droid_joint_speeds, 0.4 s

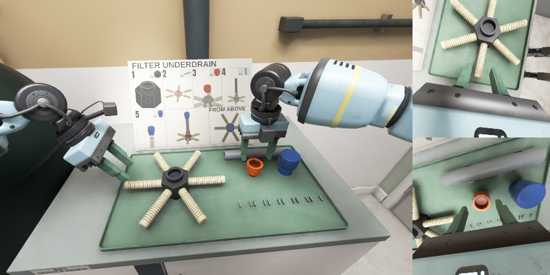R joints 128 31 -96 81 -82 90 -130, 588 -188 77, -1 0 -100, -1 -100 0, 62. L joints 125 46 -93 93 -65 69 133, 552 158 94, 0 -50 -87, -100 1 -1, 40. Torso joints 374. Base. Head -6 37. Camera 213 -9 430, 80 -8 -60, -10 -100 0

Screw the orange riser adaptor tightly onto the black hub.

[-0.01, 0.01, 0.00, 0.01, -0.02, -0.02, 0.00, 0.43, -0.01, 0.00, 0.00, 0.00, -0.01, -0.01, 0.00, 0.64, 0.000, 0.000, 0.000, 0.000, 0.00, 0.00]
